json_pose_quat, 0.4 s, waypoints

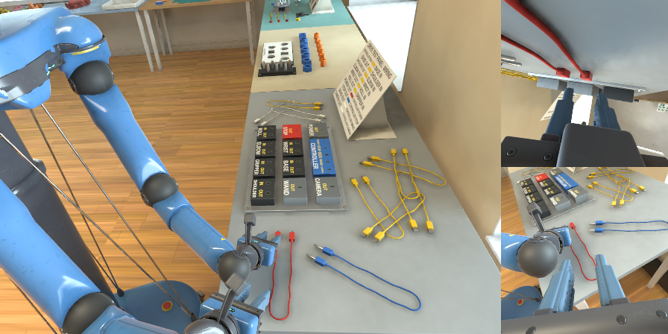R 621 -205 212, 18 85 -50, 98 -21 0, 30. L 588 75 50, 18 85 -50, -98 21 0, 30. Base. Camera 757 -572 807, -24 76 -60, 97 23 -9
{"right": {"position": [0.621, -0.205, 0.212], "rotation": [0.312, -0.674, -0.545, -0.390], "gripper": 0.030}, "left": {"position": [0.588, 0.075, 0.050], "rotation": [0.390, -0.544, 0.672, 0.317], "gripper": 0.030}, "base": [0.000, 0.000, 0.000]}

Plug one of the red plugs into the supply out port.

{"left": {"position": [0.598, 0.120, 0.022], "rotation": [0.389, -0.539, 0.678, 0.311]}}
